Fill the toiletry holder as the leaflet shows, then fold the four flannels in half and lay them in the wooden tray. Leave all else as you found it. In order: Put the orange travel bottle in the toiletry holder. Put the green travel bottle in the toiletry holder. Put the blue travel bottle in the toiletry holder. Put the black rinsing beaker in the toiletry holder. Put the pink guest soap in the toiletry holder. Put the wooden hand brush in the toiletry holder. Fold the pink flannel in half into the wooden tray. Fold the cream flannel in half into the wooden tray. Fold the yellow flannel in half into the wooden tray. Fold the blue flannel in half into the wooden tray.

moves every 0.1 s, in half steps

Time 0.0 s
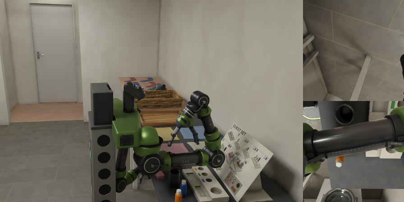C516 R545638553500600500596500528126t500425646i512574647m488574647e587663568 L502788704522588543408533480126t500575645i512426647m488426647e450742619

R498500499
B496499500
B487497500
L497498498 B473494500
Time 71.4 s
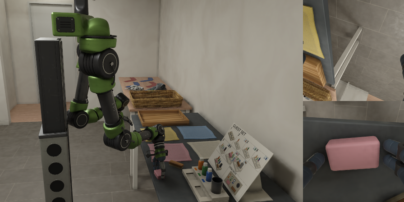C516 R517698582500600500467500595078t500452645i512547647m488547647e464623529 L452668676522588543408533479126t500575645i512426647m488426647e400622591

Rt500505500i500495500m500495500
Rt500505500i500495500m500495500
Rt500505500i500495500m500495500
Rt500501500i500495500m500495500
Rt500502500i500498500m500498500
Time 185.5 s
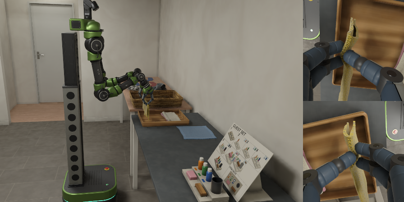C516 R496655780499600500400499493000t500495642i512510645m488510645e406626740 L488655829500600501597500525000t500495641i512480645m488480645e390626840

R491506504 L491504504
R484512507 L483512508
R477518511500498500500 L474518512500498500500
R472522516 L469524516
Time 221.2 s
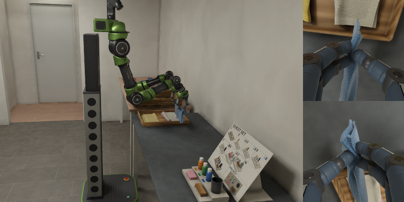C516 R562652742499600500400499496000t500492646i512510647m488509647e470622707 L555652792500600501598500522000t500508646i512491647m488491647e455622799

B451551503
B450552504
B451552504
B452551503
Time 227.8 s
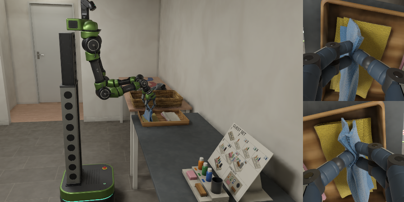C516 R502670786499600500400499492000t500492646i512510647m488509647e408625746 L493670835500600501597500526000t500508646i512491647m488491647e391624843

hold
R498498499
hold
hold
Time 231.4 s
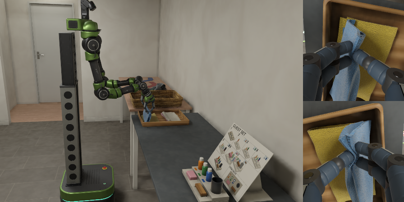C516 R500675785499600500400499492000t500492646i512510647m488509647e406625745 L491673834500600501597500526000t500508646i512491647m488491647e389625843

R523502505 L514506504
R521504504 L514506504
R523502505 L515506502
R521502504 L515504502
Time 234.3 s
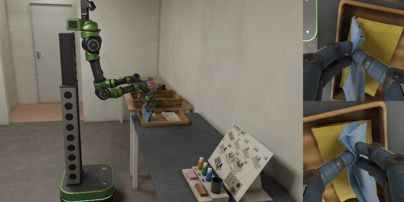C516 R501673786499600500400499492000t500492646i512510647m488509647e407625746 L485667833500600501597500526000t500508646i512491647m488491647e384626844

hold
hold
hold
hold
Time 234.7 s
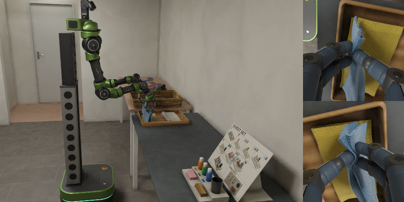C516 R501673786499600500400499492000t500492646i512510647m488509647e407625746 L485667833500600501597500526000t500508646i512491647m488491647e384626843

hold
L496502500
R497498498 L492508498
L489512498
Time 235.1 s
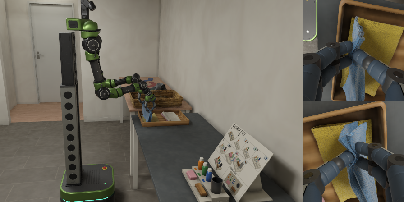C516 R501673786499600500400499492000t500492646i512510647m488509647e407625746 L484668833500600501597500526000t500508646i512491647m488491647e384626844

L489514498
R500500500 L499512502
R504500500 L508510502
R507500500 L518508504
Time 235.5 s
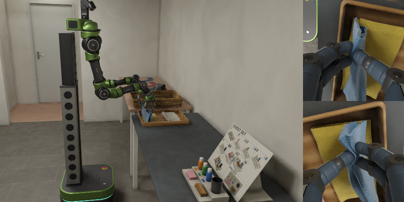C516 R501674786499600500400499492000t500492646i512510647m488509647e407625746 L484670833500600501597500526000t500508646i512491647m488491647e383626844

R510500499 L522506506
R510502499 L522506506
R509502501 L522504506
R509502501 L520504505
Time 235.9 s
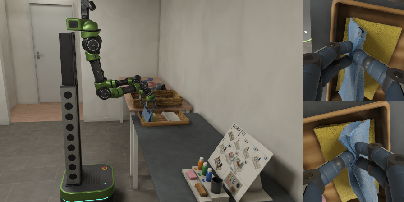C516 R503674786499600500400499492000t500492646i512510647m488509647e408624746 L488671833500600501597500526000t500508646i512491647m488491647e386625843

R509502501 L520504505
R512504500 L521506504
R513504501 L523506505
R515506502 L521506504
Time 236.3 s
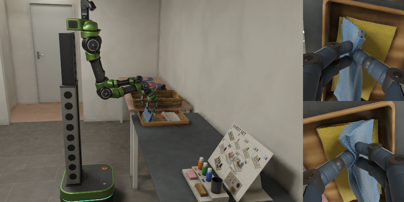C516 R505675786499600500400499492000t500492646i512510647m488509647e410624747 L492672834500600501597500526000t500508646i512491647m488491647e390625843

R517504503 L522506506
R515506502 L520506505
R515506502 L520506505
R513506501 L518504504
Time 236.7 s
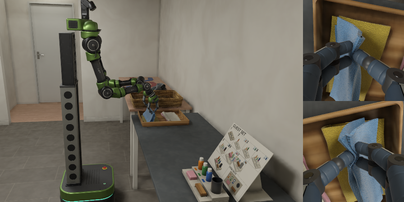C516 R508676786499600500400499492000t500492646i512510647m488509647e413623748 L496674835500600501597500526000t500508646i512491647m488491647e393624843

R511504502 L517502503
R507502500 L511502502
hold
hold
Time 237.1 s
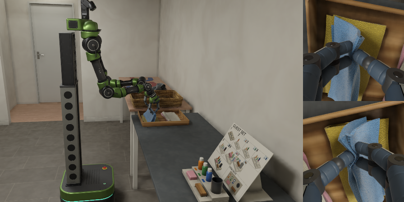C516 R510677787499600500400499492000t500492646i512510647m488509647e414623749 L498674835500600501597500526000t500508646i512491647m488491647e396623842

hold
hold
R503502502 L503504502
R510506504 L509508505
R517510506 L515514507
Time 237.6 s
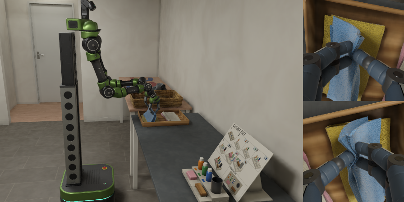C516 R511677787499600500400499492000t500492646i512510647m488509647e415623749 L499675836500600501597500526000t500508646i512491647m488491647e396623842

R522512506 L517516506
R525514506 L517518506
R523516505 L519518507
R523516505 L519520507
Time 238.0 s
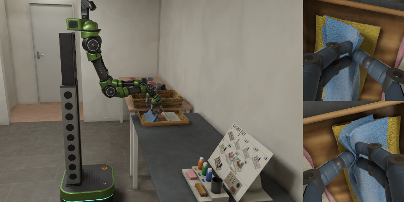C516 R515680788499600500400499492000t500492646i512510647m488509647e419621751 L503679837500600501597500526000t500508646i512491647m488491647e399622842

R522516506 L520520505
R520518505 L517522506
R520518505 L517522506
R518520504 L517520506
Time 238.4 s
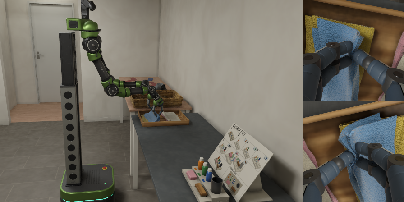C516 R519684789499600500400499492000t500492646i512510647m488509647e423620752 L506683838500600501597500526000t500508646i512491647m488491647e403621842

R517520503 L516522505
R517520503 L516522505
R515520502 L517522503
R515520502 L516522505
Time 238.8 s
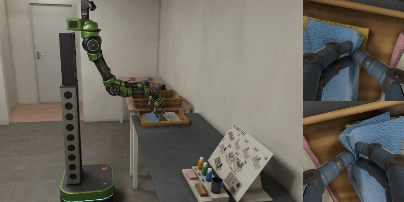C516 R522687790499600500400499492000t500492646i512510647m488509647e426618754 L509687838500600501597500526000t500508646i512491647m488491647e407620842

R515520502 L514522504
R511520502 L512520503
R509518501 L510518504
R506516501 L508518502
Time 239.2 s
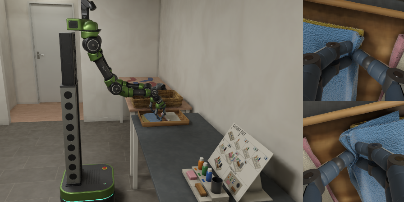C516 R524691790499600500400499492000t500492646i512510647m488509647e429616755 L512690839500600501597500526000t500508646i512491647m488491647e410618842

R506516501 L506518501
R506516501 L506518501
R504514500 L506516501
R503508499
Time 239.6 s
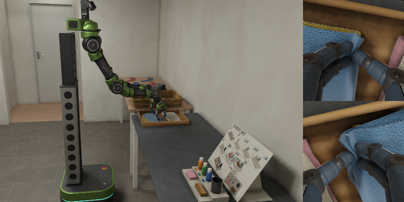C516 R526694791499600500400499492000t500492646i512510647m488509647e432615756 L513693839500600501597500526000t500508646i512491647m488491647e412617842

hold
hold
L497500501
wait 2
Rt500520489i500484493m500485493 Lt500479488i500516492m500516492
Rt500505495i500497496m500497497 Lt500495495i500503496m500503496
Rt500487499i500511499m500512499 Lt500513499i500488499m500488499
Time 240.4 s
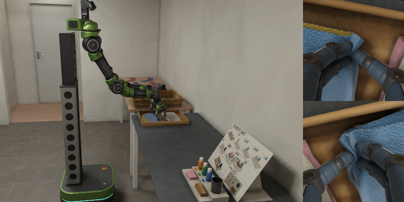C516 R526694791499600500400499492001t500491646i512510647m488509647e432615756 L514694839500600501597500526000t500508646i512491647m488491647e413617842

Rt500481500i500516500m500516500 Lt500519500i500483500m500483500
Rt500481500i500517500m500517500 Lt500520501i500483501m500482501
Rt500490500i500509500m500509500 Lt500510500i500491500m500490500
Rt500497500i500503500m500503500 Lt500503500m500497500
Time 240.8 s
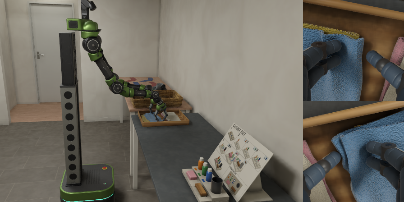C516 R526694790499600500400499492037t500472645i512526646m488526646e432615756 L513694840500600501597500526036t500527645i512474647m488474646e413617842

hold
Rt500501500
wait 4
R500492500t500495500i500504500m500505500 L498492499t500504500i500496500m500495500
R500484500t500487500i500513500m500513500 L500484500t500513500i500487500m500487500
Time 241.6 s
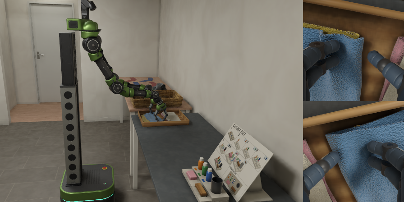C516 R526694790499600500400499492041t500470645i512528647m488529646e432615756 L514693839500600501597500526041t500530646i512472646m488472646e413617842

R500474500t500480500i500521500m500521500 L503474499t500520500i500479500m500479500
R498468499t500475500i500525500m500525500 L504468500t500525500i500475500m500475500
R498464499t500474500i500527500m500527500 L502464501t500526500i500473500m500473500
R498462499t500473500i500525500m500526500 L502462501t500527500i500473500m500473500
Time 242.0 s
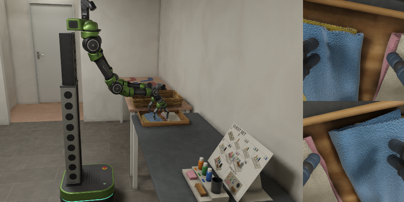C516 R526689790499600500400499492101t500440646i512559648m488559647e431616755 L514688840500600501597500526101t500560646i512442647m488442647e413617842

R497458501t500484500i500520499m500516500 L498460499t500516500i500484500m500484500
R494454499t500489499m500511499 L498454499t500511499i500489499m500489499
R489442498 L494442499
R486432496 L489432498
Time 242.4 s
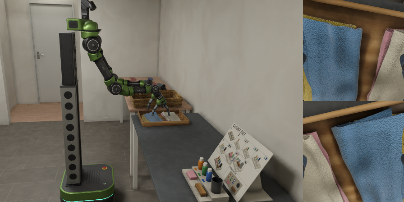C516 R526682790499600500400499492126t500425645i512574646m488573646e429617755 L514682839500600501597500526126t500575646i512427647m488427647e411618842

R482422496 L486422496
R480416495 L486416496
R479416496 L487414494
R482418496 L486418496
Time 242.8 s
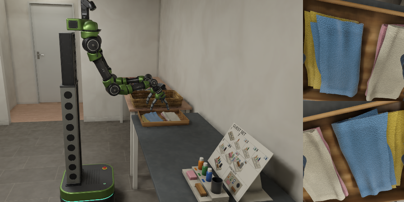C516 R523669790500600500400500492126t500424645i512574646m488574646e426618753 L512668839500600501597499526126t500575645i512426646m488426646e409618842

R483424497 L488426497
R486434496 L489436498
R488450497 L492452498
R491466499 L494466499
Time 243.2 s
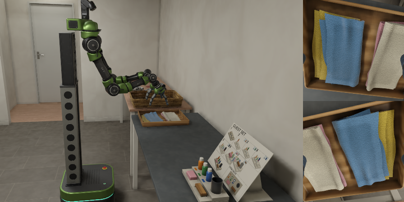C516 R520657789500600500400500492126t500424645i512574646m488574646e425618753 L511657838500600501597500526126t500575645i512426646m488426646e409618842

R494480499 L496480500
hold
hold
L498498499
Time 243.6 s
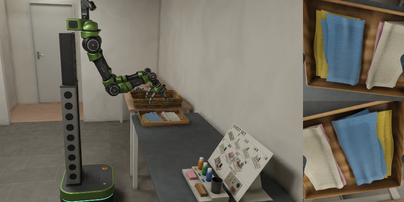C516 R520655789499600500400499492126t500424645i512574646m488574646e425618753 L511655838500600501597500526126t500575645i512426646m488426646e410618842

hold
hold
hold
hold
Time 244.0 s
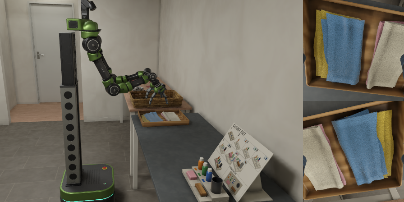C516 R520655789499600500400499492126t500424645i512574646m488574646e425618753 L511655838500600501597500526126t500575645i512426646m488426646e410618842

hold
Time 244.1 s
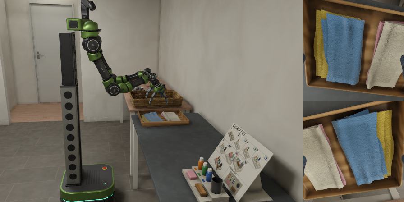C516 R520655789499600500400499492126t500424645i512574646m488574646e425618753 L511655838500600501597500526126t500575645i512426646m488426646e410618842

hold
hold
hold
hold
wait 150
done
